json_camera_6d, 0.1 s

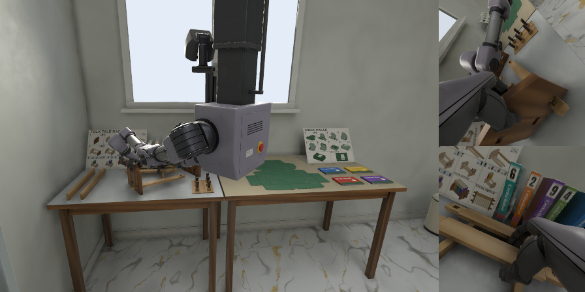R -422 166 1623, -30 90 30, -13 -35 93, 52, tips 15 13 124, 24 80 125, 5 79 125, -11 40 66, -27 38 59. L -496 137 1375, -27 80 54, -84 7 -53, 12, tips 15 -29 124, 21 -56 125, 5 -55 125, -11 -53 121, -29 -51 108. Base. Camera 1438, 2 -96 -28
{"right": {"position": [-0.422, 0.166, 1.623], "rotation": [-0.944, -0.243, -0.224, -0.130, -0.350, 0.928], "gripper": 0.052, "thumb": [0.015, 0.013, 0.124], "index": [0.024, 0.080, 0.125], "middle": [0.005, 0.079, 0.125], "ring": [-0.011, 0.040, 0.066], "little": [-0.027, 0.038, 0.059]}, "left": {"position": [-0.496, 0.137, 1.375], "rotation": [0.464, 0.598, -0.653, -0.844, 0.075, -0.531], "gripper": 0.012, "thumb": [0.015, -0.029, 0.124], "index": [0.021, -0.056, 0.125], "middle": [0.005, -0.055, 0.125], "ring": [-0.011, -0.053, 0.121], "little": [-0.029, -0.051, 0.108]}, "base": [0.000, 0.000, 0.000]}

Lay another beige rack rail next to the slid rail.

{"right": {"position": [-0.421, 0.171, 1.623], "rotation": [-0.944, -0.244, -0.222, -0.132, -0.337, 0.932], "gripper": 0.045, "thumb": [0.015, 0.018, 0.124], "index": [0.024, 0.075, 0.125], "middle": [0.005, 0.075, 0.125], "ring": [-0.012, 0.040, 0.066], "little": [-0.027, 0.038, 0.059]}, "left": {"position": [-0.495, 0.145, 1.375], "rotation": [0.466, 0.594, -0.656, -0.845, 0.077, -0.530], "gripper": 0.000, "thumb": [0.017, -0.062, 0.111], "index": [0.019, -0.038, 0.117], "middle": [0.005, -0.048, 0.122], "ring": [-0.011, -0.049, 0.119], "little": [-0.030, -0.051, 0.108]}, "base": [0.000, 0.000, 0.000]}
